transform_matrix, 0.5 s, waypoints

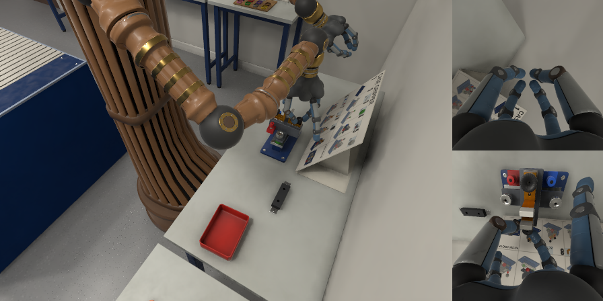R 593 38 158, 10 -11 -99, 74 68 0, 18, tips 0 -19 178, 124 0 174, 0 19 179, -117 0 177. L 674 459 238, 75 27 -60, -11 95 29, 19, tips 0 19 179, 20 0 179, 0 -19 179, -19 0 179. Base. Camera 654 -721 845, -27 57 -78, 90 43 0
right matrix: -0.669 0.736 0.101 0.593 0.727 0.677 -0.115 0.038 -0.153 -0.004 -0.988 0.158; gripper: 0.018; thumb: 0.000 -0.019 0.178; index: 0.124 0.000 0.174; middle: 0.000 0.019 0.179; ring: -0.117 0.000 0.177
left matrix: -0.654 -0.105 0.750 0.674 0.156 0.950 0.270 0.459 -0.741 0.293 -0.605 0.238; gripper: 0.019; thumb: 0.000 0.019 0.179; index: 0.020 0.000 0.179; middle: 0.000 -0.019 0.179; ring: -0.019 0.000 0.179
base: 0.000 0.000 0.000

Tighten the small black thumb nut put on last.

right matrix: -0.873 0.482 0.079 0.593 0.480 0.876 -0.047 0.039 -0.092 -0.003 -0.996 0.158; gripper: 0.023; thumb: 0.000 -0.022 0.178; index: 0.125 0.000 0.174; middle: 0.000 0.022 0.179; ring: -0.119 0.000 0.176
left matrix: -0.654 -0.105 0.749 0.674 0.156 0.950 0.270 0.460 -0.740 0.294 -0.605 0.239; thumb: 0.000 0.020 0.179; index: 0.020 0.001 0.179; middle: 0.000 -0.020 0.179
